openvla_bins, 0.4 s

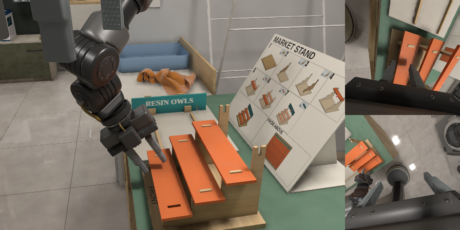R -70 -74 284, 0 91 42, -15 42 -90, 110. L -44 103 731, 49 75 45, 85 -52 -6, 36. Camera 473, 0 -91 -42

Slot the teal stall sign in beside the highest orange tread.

128 128 128 128 128 128 255 127 128 128 128 128 128 83
